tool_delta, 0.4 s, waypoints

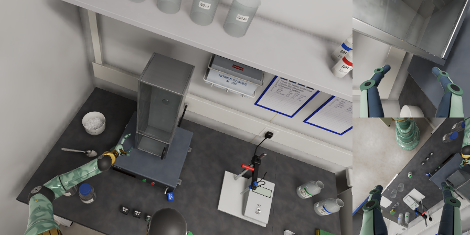R 58 603 61, 0 100 0, -46 0 89, 83, tips 0 -50 96, 0 49 97. L -49 1011 518, 56 27 78, 19 88 -44, 63, tips 0 37 96, 0 -36 97. Camera 1208, 14 82 55, 99 -17 0

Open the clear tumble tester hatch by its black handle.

R499500500500500500500 L538515483507493466476t500491500i500518500
